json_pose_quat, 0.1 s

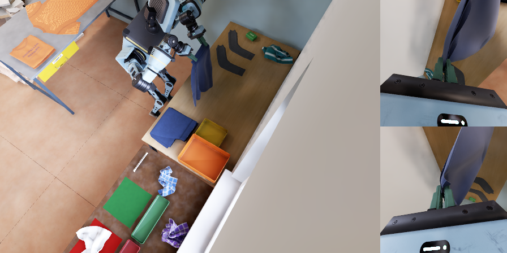R 500 -131 511, 64 23 -73, -77 16 -62, 7. L 504 7 512, 65 -4 -76, -76 -8 -65, 6. Base. Camera 966 -1001 1725, -21 33 -92, 88 47 -3
{"right": {"position": [0.500, -0.131, 0.511], "rotation": [0.336, -0.633, 0.683, -0.141], "gripper": 0.007}, "left": {"position": [0.504, 0.007, 0.512], "rotation": [0.221, -0.683, 0.642, -0.268], "gripper": 0.006}, "base": [0.000, 0.000, 0.000]}

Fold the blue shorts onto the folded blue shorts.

{"right": {"position": [0.500, -0.132, 0.512], "rotation": [0.336, -0.633, 0.683, -0.142], "gripper": 0.006}, "left": {"position": [0.503, 0.008, 0.512], "rotation": [0.222, -0.684, 0.641, -0.269], "gripper": 0.004}, "base": [-0.003, -0.035, 0.011]}
